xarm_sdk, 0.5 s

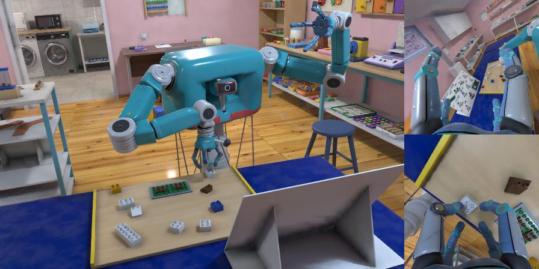R 303 -217 64, -1 0 -100, -29 -96 0, 43, tips 0 -29 123, 28 0 123, 0 27 123, -27 0 123. L 391 187 518, 19 -98 -7, -96 -21 21, 126, tips 0 73 123, 73 0 123, 0 -73 123, -73 0 123. Base. Camera 1319 -800 658, -81 45 -37, 51 86 -6
right.set_servo_cartesian([302.7, -217.0, 64.0, 179.9, 0.7, -16.7])
right.set_gripper_position(291)
right.move_thumb(0.0, -29.2, 123.2)
right.move_index(27.6, 0.0, 122.6)
right.move_middle(0.0, 27.4, 122.6)
right.move_ring(-27.4, 0.0, 122.6)
left.set_servo_cartesian([390.6, 187.2, 517.7, 108.8, -77.4, -7.2])
left.set_gripper_position(850)
left.move_thumb(0.0, 72.7, 123.1)
left.move_index(72.8, 0.0, 123.1)
left.move_middle(0.0, -72.8, 123.1)
left.move_ring(-72.8, 0.0, 123.1)
base.move(0.0, 0.0, 0.0)

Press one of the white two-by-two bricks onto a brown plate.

right.set_servo_cartesian([302.6, -208.7, 58.3, 180.0, 0.7, -16.6])
right.set_gripper_position(299)
right.move_thumb(0.0, -29.0, 123.5)
right.move_index(28.7, 0.0, 122.8)
right.move_middle(0.0, 28.5, 122.8)
right.move_ring(-28.5, 0.0, 122.8)
left.set_servo_cartesian([390.4, 187.1, 517.6, 108.8, -77.4, -7.2])
